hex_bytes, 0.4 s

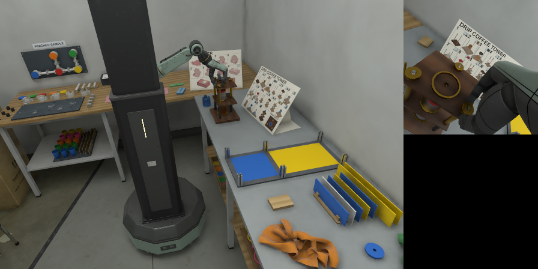R 60 624 1510, 0 100 1, 98 0 19, 15, tips 21 32 148, 21 78 150, 9 54 84, -13 50 74. Base. Camera 885, -4 54 84, 100 7 0

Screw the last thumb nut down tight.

800800800800800800F8870F8848038E3787803800800800800800800800800800
